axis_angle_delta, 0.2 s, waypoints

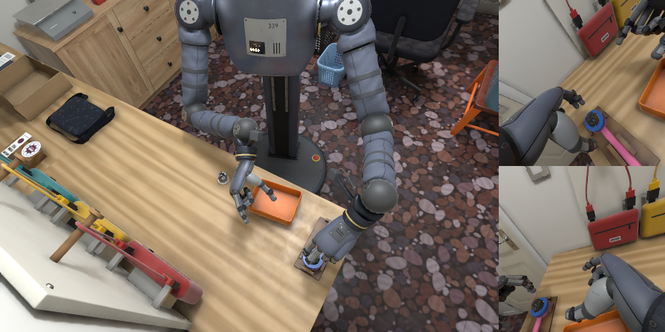R 570 61 140, 50 65 -58, 79 -61 0, 57, tips 15 -2 124, 15 96 126, 6 44 74, -10 40 66, -22 39 60. L 631 238 105, 1 -10 -100, -78 63 -7, 70, tips 15 -4 125, 24 -89 126, 6 -90 125, -10 -40 66, -21 -39 60. Base. Camera 866 192 871, -49 -22 -84, -23 97 -12

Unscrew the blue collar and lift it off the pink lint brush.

right position: 0.0 0.0 0.0; rotation: 0.51 -0.01 0.86 0.1; gripper: 5.7; thumb: 0.0 0.0 0.1; index: 0.0 0.0 0.0; middle: 0.0 0.0 0.0; ring: 0.0 0.0 0.0; little: 0.0 0.0 0.0
left position: 2.0 -1.4 -1.0; rotation: 0.76 -0.01 -0.65 6.2; gripper: 7.1; thumb: 0.0 0.0 0.0; index: 0.0 0.0 0.0; middle: 0.0 0.0 0.0; little: 0.0 0.0 0.0
base: 0.0 0.0 0.0
